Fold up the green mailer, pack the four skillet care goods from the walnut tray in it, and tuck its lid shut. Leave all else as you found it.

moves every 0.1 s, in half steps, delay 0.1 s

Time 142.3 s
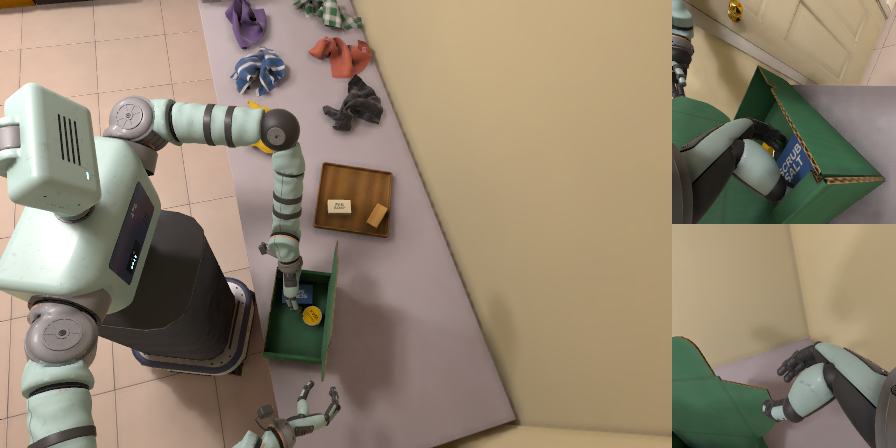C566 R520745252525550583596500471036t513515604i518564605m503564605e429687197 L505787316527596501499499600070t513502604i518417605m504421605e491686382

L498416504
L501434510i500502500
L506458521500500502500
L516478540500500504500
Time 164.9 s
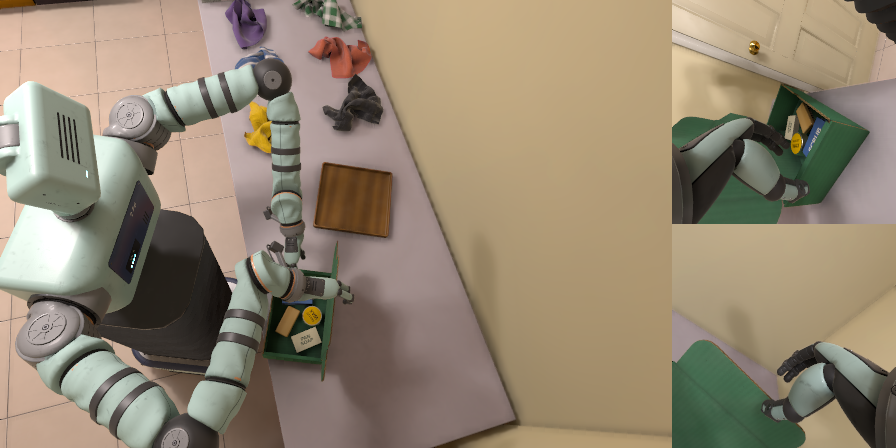C566 R525717297534594497593466490036t513515604i518564605m503564605e466675229 L507770331538591486513510599047t513491604i518432605m503431605e485680411

hold
hold
R496496500
L498496498
hold
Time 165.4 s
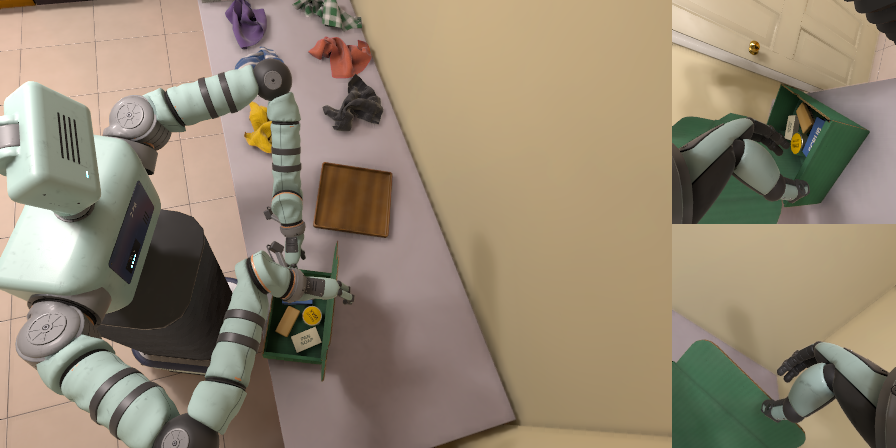C566 R525717297534594497593466490036t513515604i518564605m503564605e466675229 L507770331538592486513510599047t513491604i518432605m503431605e485680411

L498498498
hold
hold
R498502500t500502500i500497500m500497500 L498506500500500496500t500496500i500503500m500503500
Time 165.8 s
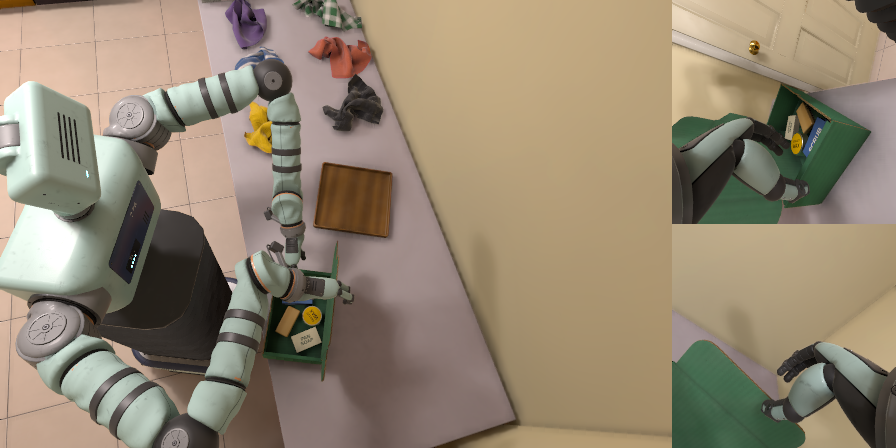C566 R525717297534594497593466490036t513515604i518564605m503564605e466675229 L507770330538592486513510599047t513491604i518432605m503431605e485680411

R498508500t500504500i500495500m500495500 L500514500499500492500t500494500i500505500m500505500
R498510500i500495500m500495500 L502520498499500490500i500505500m500505500
R498512500t500504500i500495500m500495500 L504520498499500490500t500495500i500505500m500505500
R498514498t500504500i500495500m500495500 L504520498499500490500t500496500i500505500m500505500
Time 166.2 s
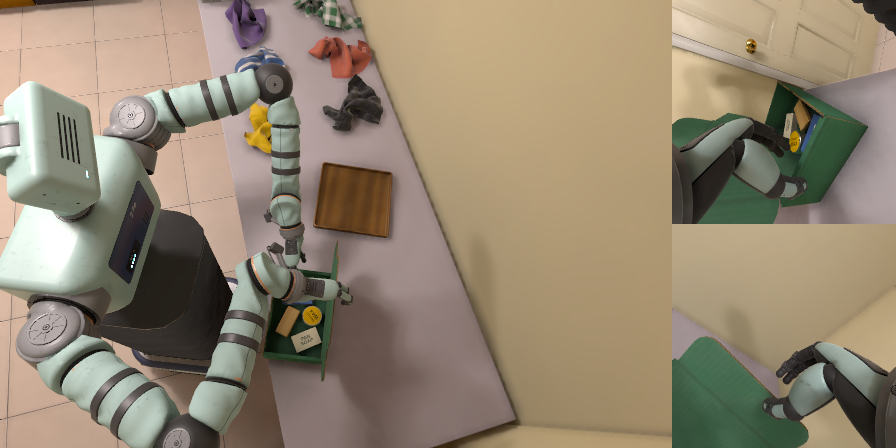C566 R525719297534594497593466490029t513518604i518559605m504560605e466676229 L508773330542590485513510599038t513486604i518436605m503435605e486684411

R498516498i500495500m500495500 L502522500499500490500t500496500i500505500m500505500
R500516500t500504500i500495500m500495500 L502522500499500490500t500496500i500505500m500505500
R500514500t500504500i500495500m500495500 L502520498499500490500t500496500i500505500m500505500e502528498
R498512498t500504500i500495500m500495500 L502522498499500490500t500496500i500505500m500505500e502528496
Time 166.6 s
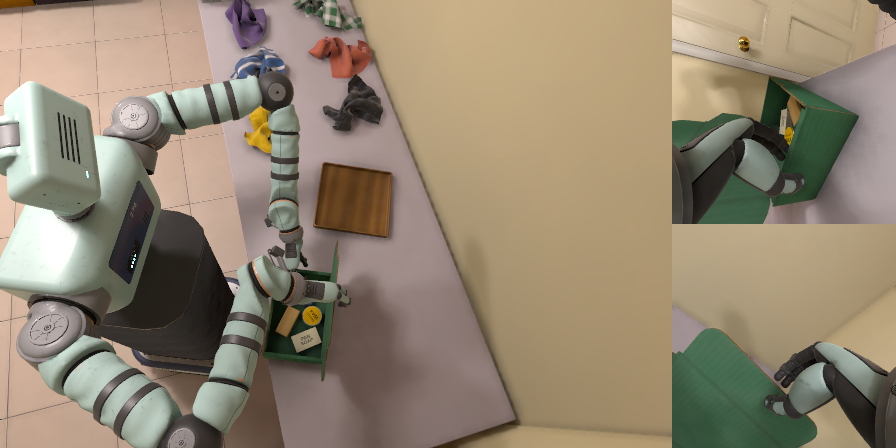C566 R525723297534594497593466490019t513522604i518553605m504554605e467678229 L509778330549586485514510599027t513481604i518442605m503441605e486691412

R498512498t500504500i500495500m500495500 L502522500499500492500t500496500i500505500m500505500
R498510500498498500500t499504500i500494500m500495500 L504520500499500490500t500496500i500505500m500505500
R498506500t499504500i500494500m500495500 L502522498499500490500t500496500i500505500m500505500
R498502500500500500500t500504500i500494500m500495500 L502520498499500492500t499496500i500505500m500505500
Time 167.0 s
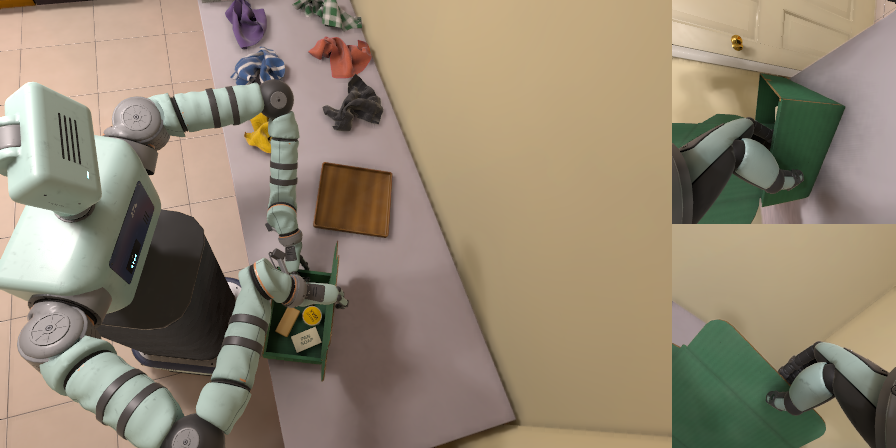C566 R525726296534594496594466491008t513526604i518547606m504548605e467681229 L511784330555582484515509598017t513477605i518448605m503447605e486698412

Rt500505500m500496500 L502516500499500492500t499495500i500505500m500505500
Rt500505500m500497500 L500508500t500495500i500501500m500503500
Rt501513496i499490496m500496498 Lt500495500m500500499
Rt503526487i498482491m501492495 Lt501494498i499506498m500503498
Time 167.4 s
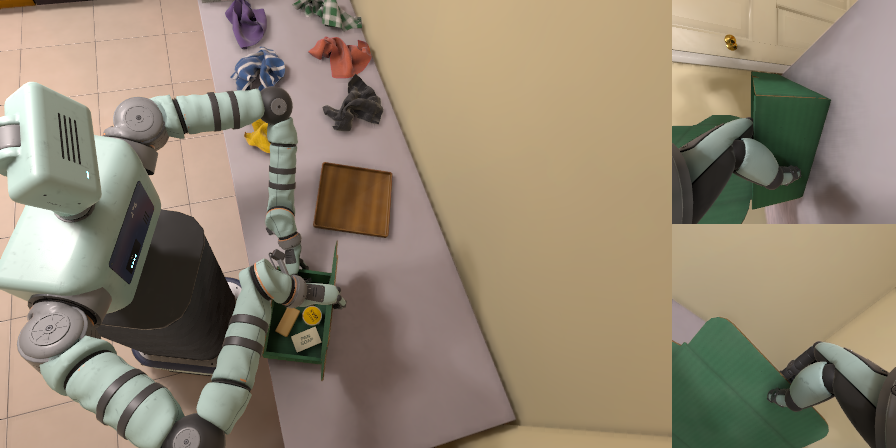C566 R525727296534594496594466491001t513529605i518543606m504543606e467681229 L512788329559579484515509598008t513472605i518452606m503452606e485703412

R498498500500500496500t505535479i497477487m501490493 Lt502481492i499515494m501508496
R496500500498500484500 Lt504470484i498523489m501513494
R494500499497500470500t505535480i497477487m500489494 Lt505467481i498524487m501513494
R492502499496500463500t505534480i497477486
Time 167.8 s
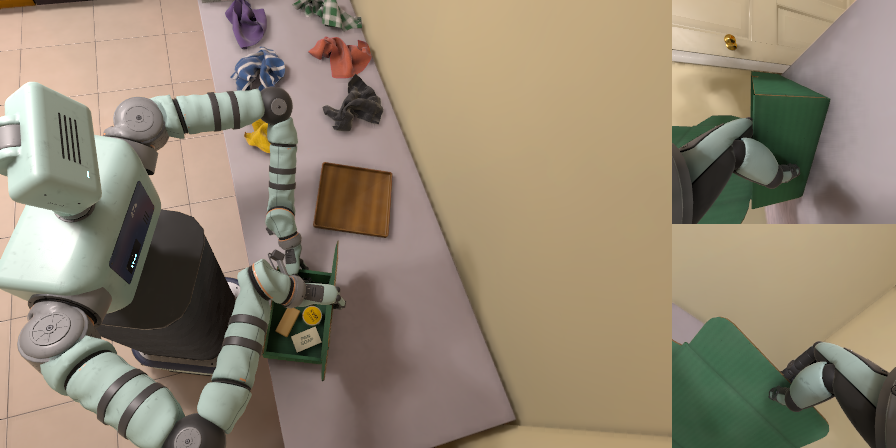C566 R526727296538592496592461491000t513531604i518541605m503541604e467682229 L512788329559579484515509598004t513469604i519454605m504453605e485703412

R494504499496500461500
R496506500496500461500e507536507 Lm498513493
R496508500496500461500
R498510500496498461500
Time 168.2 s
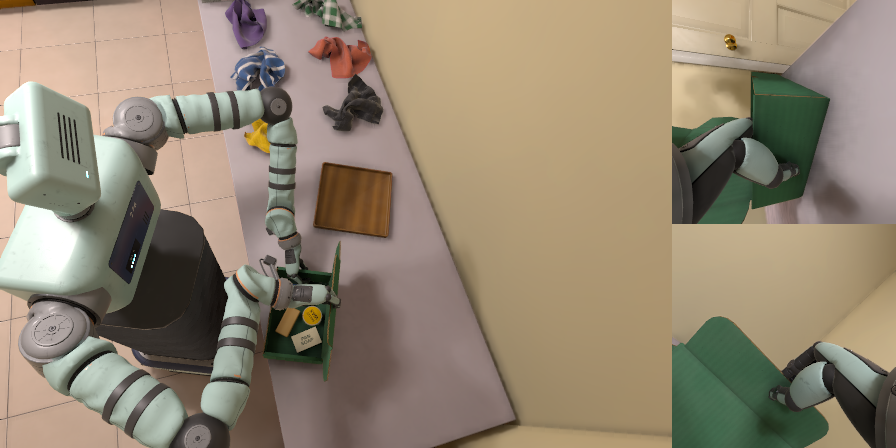C566 R525727296562578493578438492000t513531604i518541605m505541605e469689229 L512788329559579484515509598003t513469604i517454605m505453605e485703412

R500512498496498461500
R504518496496500461500
R508524497496500465500
R512530497497500474500e499552510
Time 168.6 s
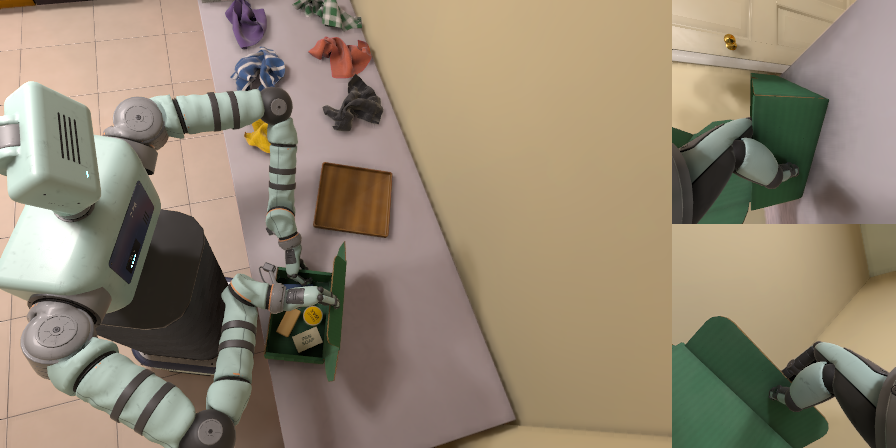C566 R526729296581558492558419494000t513532604i518541605m505541605e469699230 L512788329559579484515509598003t512469604i517454605m501453605e485703412

R515536495498500480500m500488492e494556503
R512538497498500484500e493552507
R512540497497500486500e495542510
R513540495499500488500e495542510
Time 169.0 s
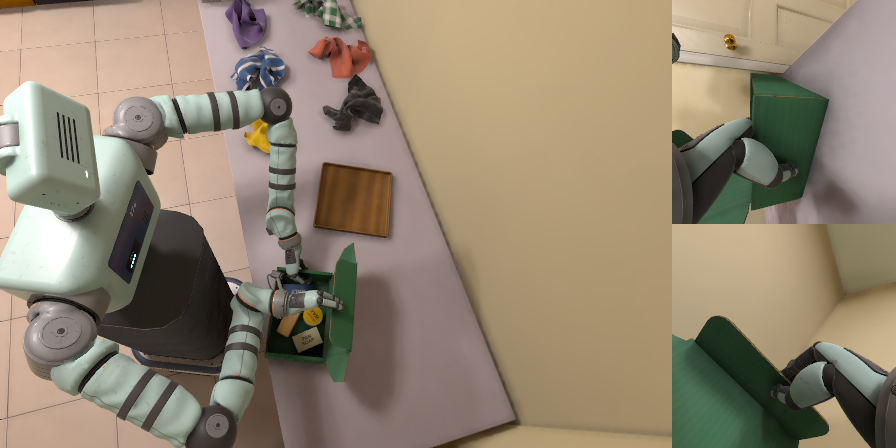C566 R529735296590543491543410496000t513533603i518542605m504542605e468710232 L512788329559579484515509598003t512469604i517454605m501453605e485703411

R513540495499500488500e491544507
R511538495497500488500e493542511
R508536497499500490500e493536511
R504528498500500496500e493526507
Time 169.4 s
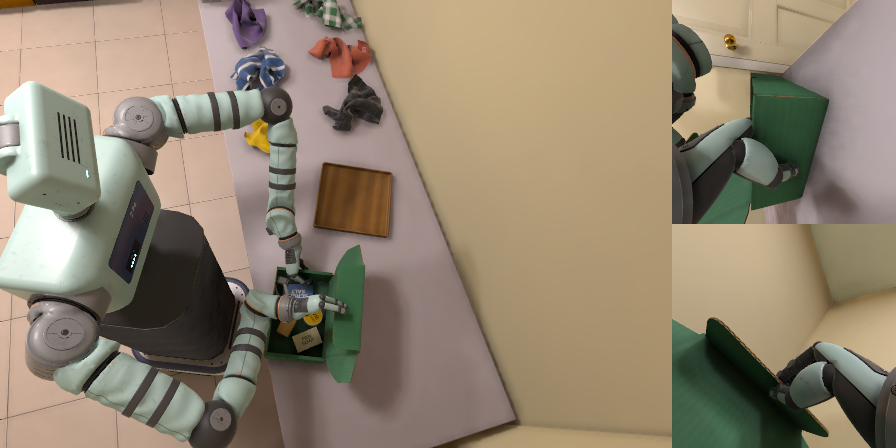C566 R532742296594533491533405497000t513532604i518542605m503543605e467719234 L512788329559579484515509598003t512469604i517454605m501453605e486703412

hold
hold
hold
R484494500501500508500
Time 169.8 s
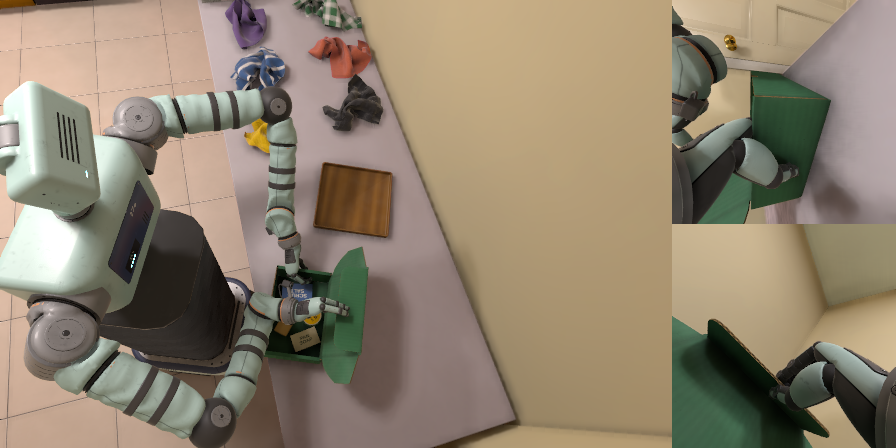C566 R533745295595529490529404497000t513532604i518542605m503543605e466722235 L511788330559579484515509598003t512470604i517454605m501454605e485703412

R470480501501500512500
R464474502501500512500
R464474502501500512500 Lt505467481
R462478502501500514500
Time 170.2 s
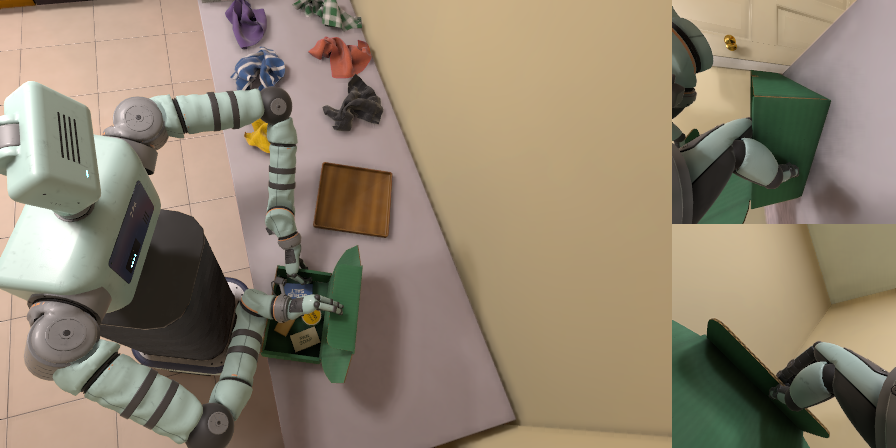C566 R528741296594534490534406497000t513532604i518542605m503542605e465721232 L511788330559579484515509598003t512470604i517454605m501453605e485703412

R459480504503500514500e495496489
R457484504503500514500e495500491
R455486503501500514500e493506491
R455488503501500514500e491510493
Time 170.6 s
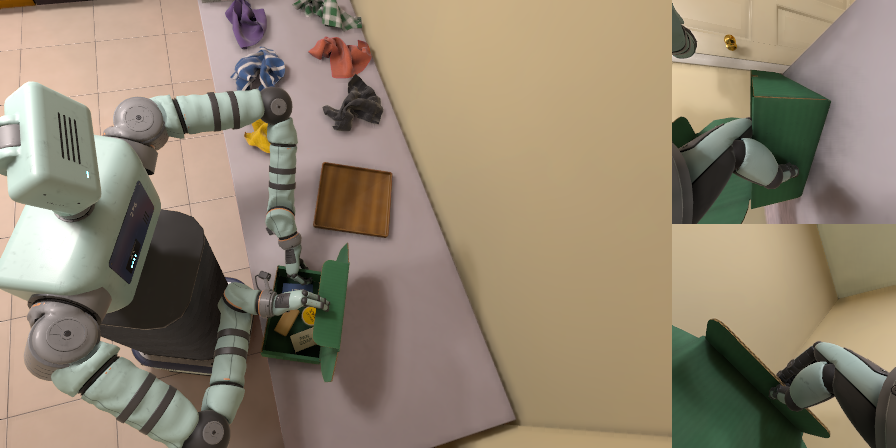C566 R520736297590542491542409496000t513532604i518541605m503542605e464721229 L512788329559579484515509598003t511470604i517454605m501453605e485703412

R459488504501500512500e490512497
R476492501501500508500e496506500
hold
hold
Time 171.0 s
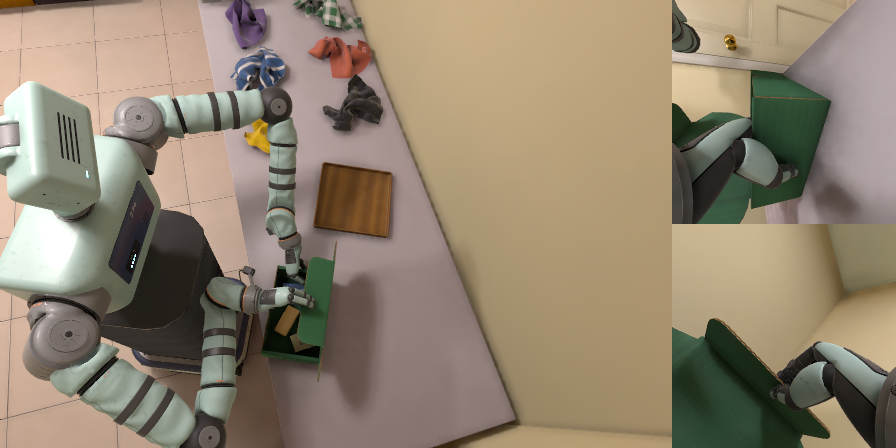C566 R512734297586550491549413495000t513532604i518541605m503542604e462723228 L512788329559579484515509598003t511470604i517454605m501453605e485703412

hold
Rt502526488i498482491m501491496 Lt503475488i499518491m503511494
Rt501510497i499494498m500497499 Lt501491497i500506498m501503499
Rt500499500i500501500m500501500 Lt500501500i500499500m499500500
Ri500501500 Lt500501500m499499500
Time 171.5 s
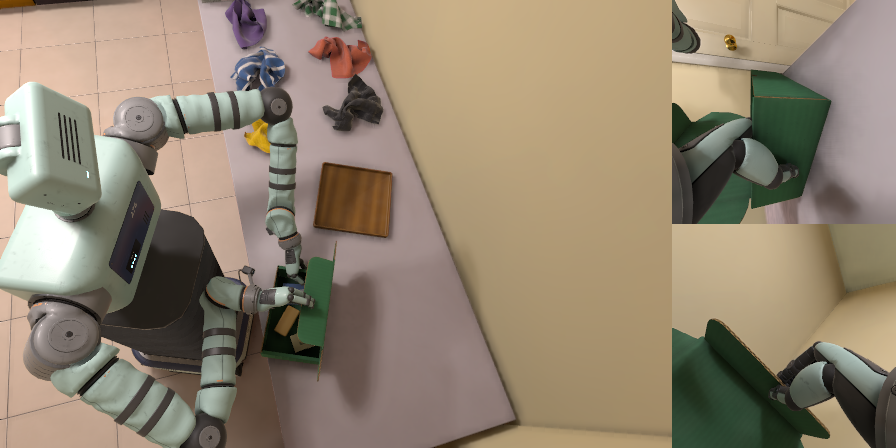C566 R512734298586550491549413495000t513531604i517541605m504542605e462723228 L512788329559579484515509598004t512470604i518454605m502453605e485703412

Rt500499499i501505501m500502499 Lt500501500i499498500m499498500
Rt500499499i500504500m500503500 Lt500502499m500498499
Rt500496499i500509499m500507500 Lt500505499i500494499m500494499
Rt500490500i501517498m500513501 Lt501510500i500489500m501489500
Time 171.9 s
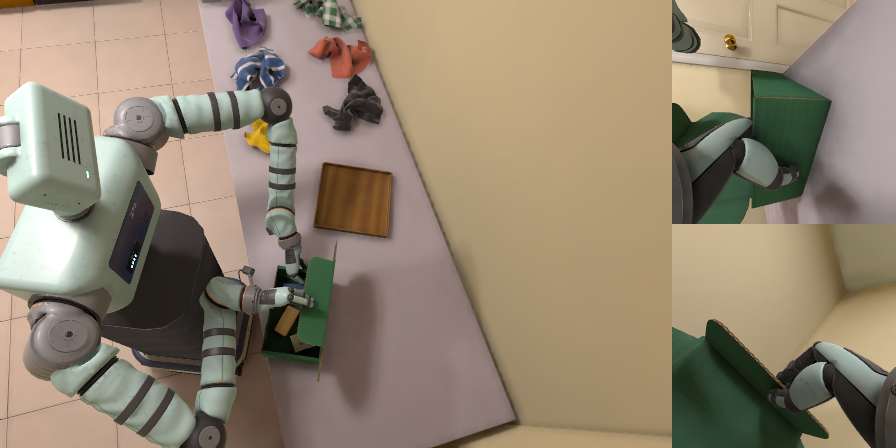C566 R512735297586550491550413495002t513528604i518543606m503544604e462723228 L512788329559579484515509598009t511473604i517451606m501450605e485703412

Rt500489501i500522496m500514501 Li501489500
Rt500493501 Lt501505501m502494500
R496496500i500505501m500505500 Lm502498500
Ri500498502 Li500497500
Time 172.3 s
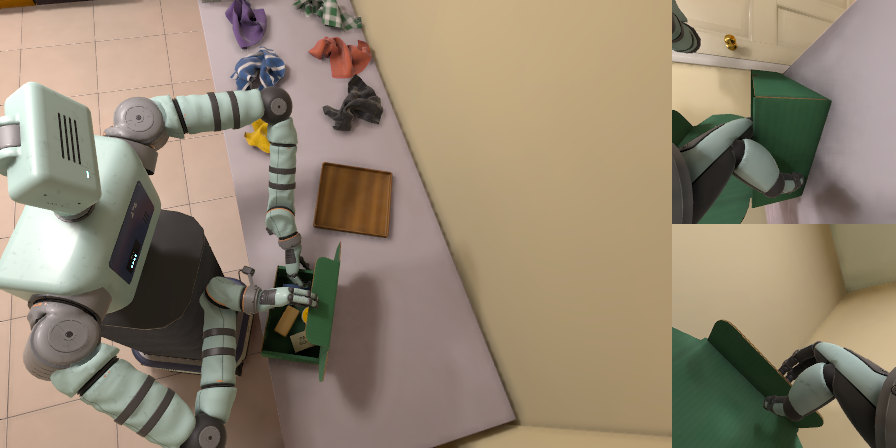C566 R512735297586550491550413495030t513518604i518564603m503559605e462723228 L512788329559579484515509598028t512482604i517441605m502440605e485703412

R496496498i500496502m500501500 L498492500500500502500
R485492488i500497501 L494468501501500510500
R474486477 L488440503502500518500
R469482469502498500500 L484424502503500524500i500501500
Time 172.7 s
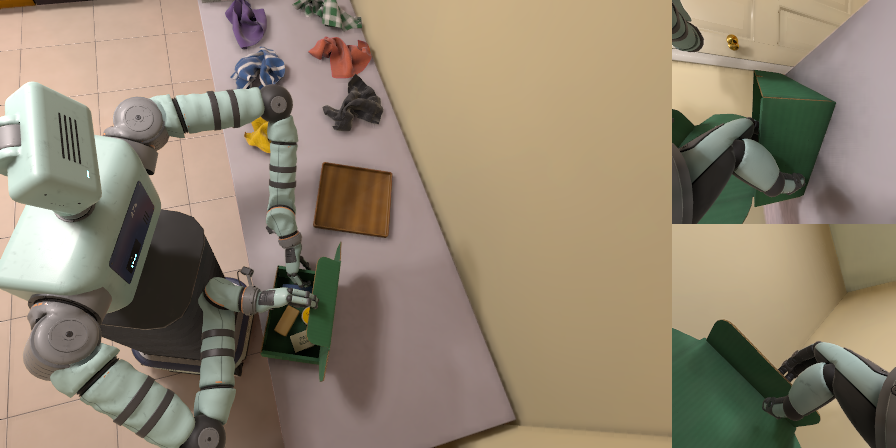C566 R511734296586550491550414495031t513518605i518562605m503561605e461723227 L511785330556581484515510598030t512482605i518439605m503440605e486700412

R470484465504496500500 L484418502501498530500
R478490461508490503500e475458451 L489432507497492532500
R488494461512484505500e472436445 L497452514493486531500
R497498455515480508500e460420438 L504468523486476535500
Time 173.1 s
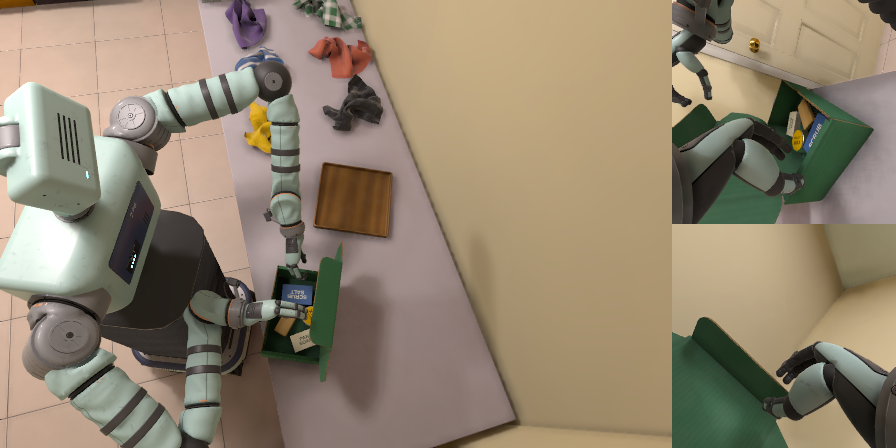C566 R505732289586551497551414494031t513518605i518561605m503561605e456718218 L508770331538591485510512599030t512482605i517439605m503440605e484682413

R501500450519474508500 L507474529480468540500
R502500446523470510500 L507476533477464544500
R500502440525468513500 L507480533477462544500
R500506440527472515500 L509482531478462542500
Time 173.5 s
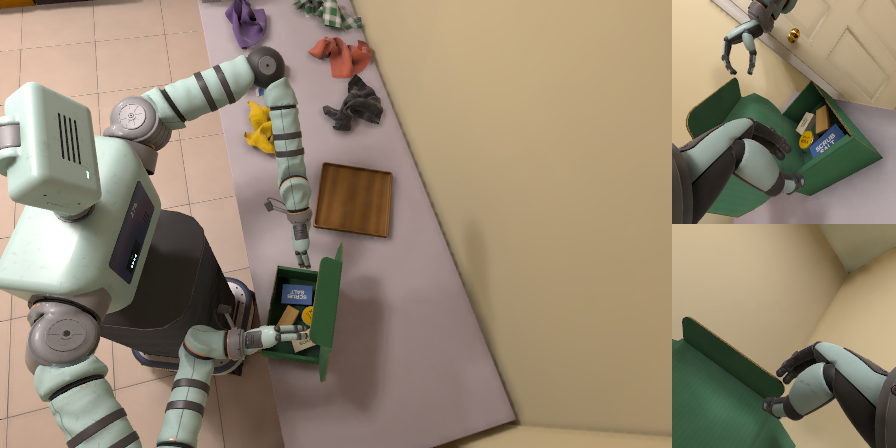C566 R506732279581555521558419493031t513518605i518561605m503561605e443699203 L509764336514597478482524595030t512482605i517439605m503440605e480682422

R502510442530476521500 L509482531478462542500
R502514444529480527500e430472477 L509482533478462542500
R503516450529486529500e436498479 L509482533478464542500
R505518454531490531500e440524482 L511480531478462542500e486506515
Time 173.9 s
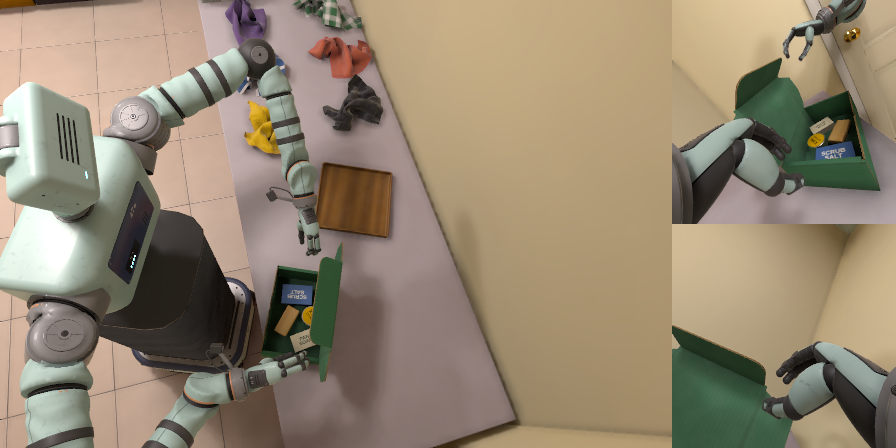C566 R506735266566559547571430488031t513518605i518561605m503561605e425689195 L510760343491592462447528580030t512482605i517439605m503440605e474685431

R504518458529494531500 L513480526476460538500
R506518460529496531500 L518478522476458536500
R510516463529496533500 L522476518474456534500
R517514470529498533500 L527474511473454527500
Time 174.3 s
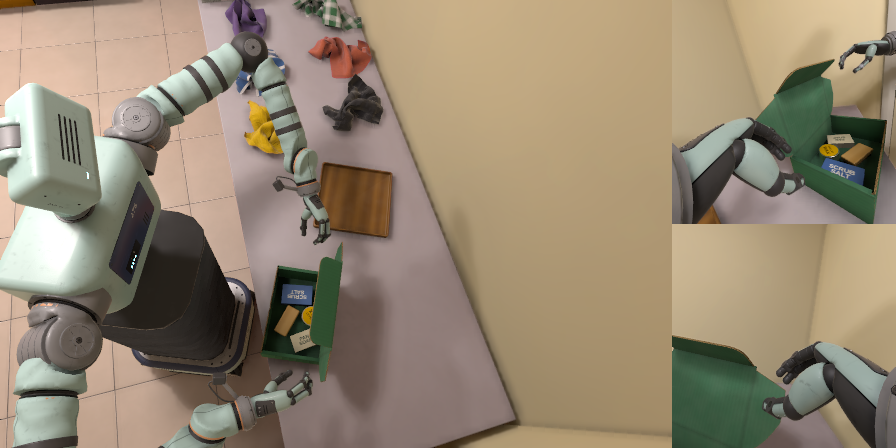C566 R507739257548560564586453479031t513518605i518561605m503561605e413696192 L513755348480579442418519554030t512482605i517439605m503440605e469686437

R527512477527500533500 L531472507473450523500e466566535
R534510483527502531500 L538470504474448521500e469578525
R535510490525504531500 L542468498472448517500e476582514
R531508493519504526500 L536472498476456514500e486572503
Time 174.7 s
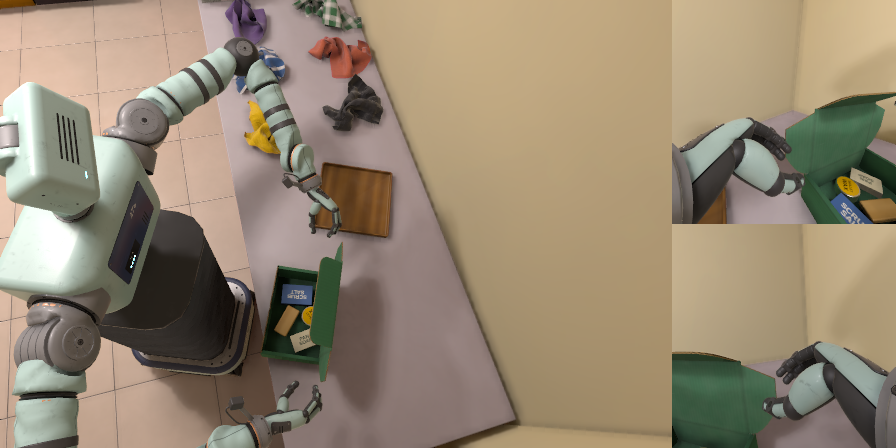C566 R512743252533555577594482473031t513518605i518561605m503561605e415699192 L521749349492561422402508517030t512482605i517439605m503440605e463699444

R525504495514504520500 L526476497481464510500
R512500497 L512486497489480505500
R502498500502502502500 L502494500
hold
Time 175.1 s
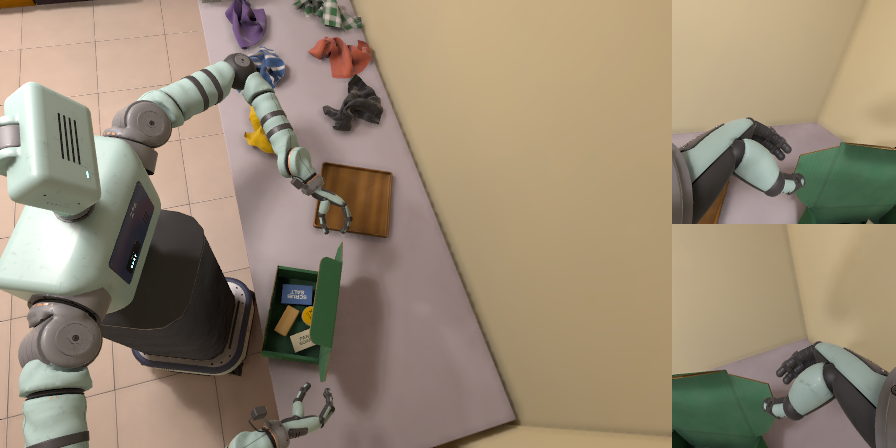C566 R518744251527550582595500469031t513518605i518561605m503561605e422696194 L528744348508550414400500491030t512482605i517439605m503440605e460710444

R496496500
R498496500498500500500
L498496500500498500500
hold
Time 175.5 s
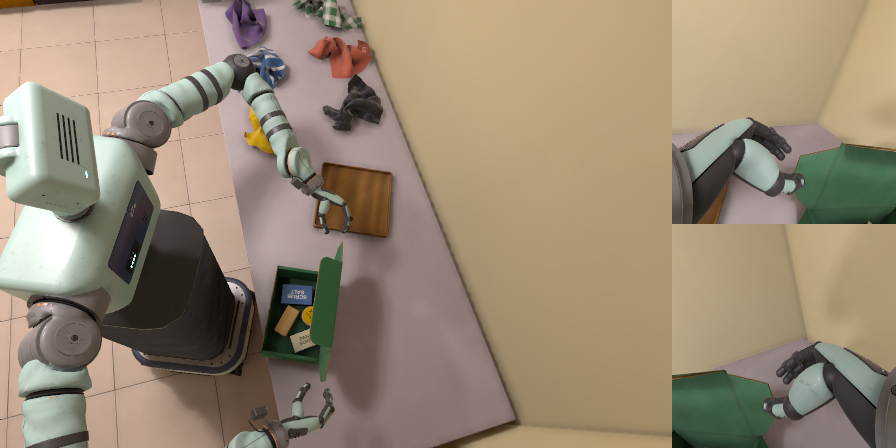C566 R518744251527550582595500469031t513518605i518561605m503561605e422696194 L528744348509550414400501490030t512482605i517439605m503440605e460711444

hold
R506502505500502500500t500503500i500497500m500497500 L513504491500504500500t500497500i500502500m500503500
R515508510t500506500i500495500m500495500 L526510481t500495500i500504500m500505500
R516512518i500495500m500495500 L521512474500502502500t500495500i500504500m500505500
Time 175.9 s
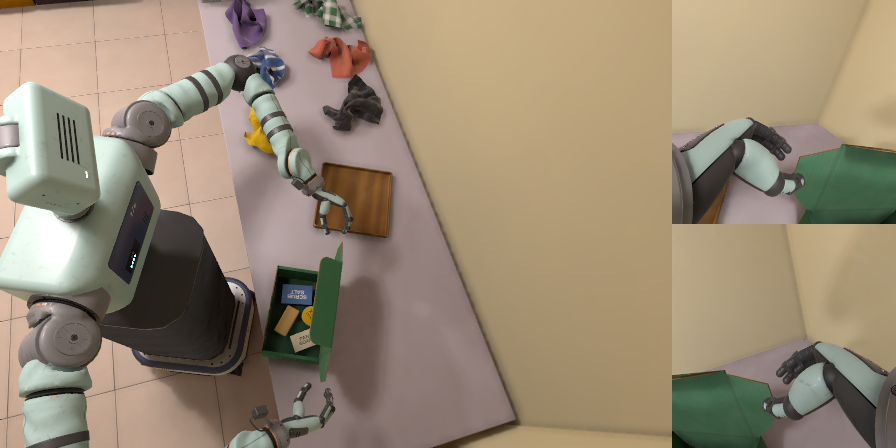C566 R519745251527550582595500468029t513518605i518560605m503560605e423696194 L529745347508550414400501491029t512481605i517440605m503440605e462711443

R511514525t500505500i500495500m500495500 L509514471t500495500i500504500m500505500
R505514529500502498500t500505500i500495500m500495500 L499514472t500496500i500504500m500505500
R501512526t500504500i500495500m500495500 L495510475t500496500i500504500m500505500
R496506518500504500500t500505500i500494500m500494500e506516503 L492506485500496498500t500496500i500504500m500505500
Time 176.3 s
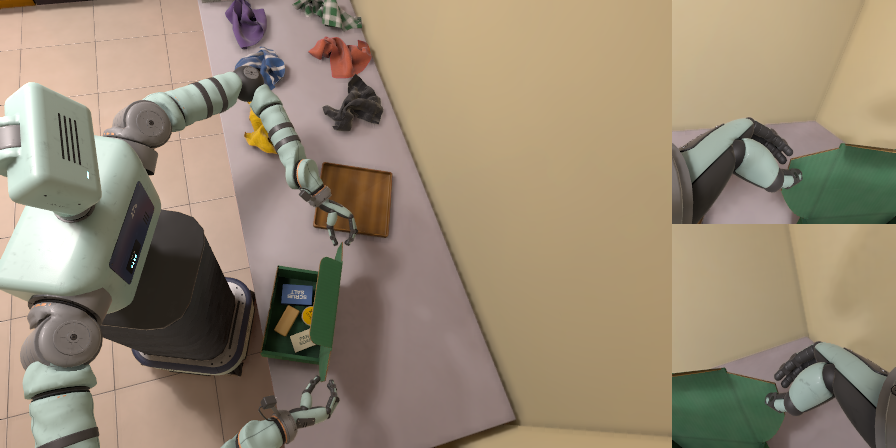C566 R522749256528550582595500468016t513525605i518554606m503554605e428699196 L533748341507550414400499492017t513475605i517445605m503447605e466715438

R493500509500508500500t500505500i500494500m500494500 L492502495500492498500t500495500i500504500m500505500
R493500505500508500500t500505500i500494500m500494500 L492500497500492500500t500495500i500505500m500505500
R493500505500510500500t500505500i500494500m500494500 L492500499498488500500t500495500i500505500m500505500
R491498505500522500500t500505500i500495500m500495500e492520499 L488500499500478500500t500495500i500505500m500506500
